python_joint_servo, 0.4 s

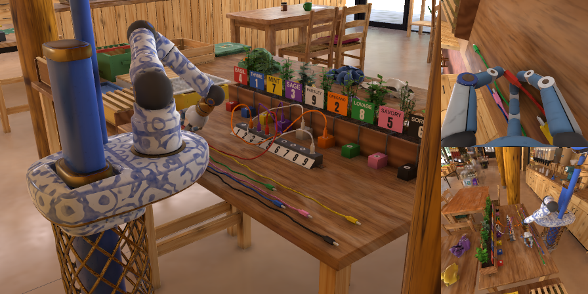R joints -72 68 -49 118 119 82 32, 372 376 842, -9 72 -68, 8 -68 -73, 21, tips 0 -30 147, 11 7 147, -11 6 145. Torso joints 576. Base. Camera -537 -1203 1505, 52 77 -38, 82 -57 -4
arm.servo_j([-1.260, 1.185, -0.864, 2.052, 2.071, 1.432, 0.559])
arm.gripper.move(0.021)
arm.move_thumb(0.000, -0.030, 0.147)
arm.move_index(0.011, 0.007, 0.147)
arm.move_middle(-0.011, 0.006, 0.145)
torso.move(0.576)
base.move(0.000, 0.000, 0.000)

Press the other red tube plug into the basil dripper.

arm.servo_j([-1.146, 1.227, -0.776, 2.045, 2.141, 1.579, 0.440])
arm.gripper.move(0.020)
arm.move_thumb(0.000, -0.030, 0.146)
arm.move_index(0.008, 0.007, 0.146)
arm.move_middle(-0.012, 0.006, 0.146)
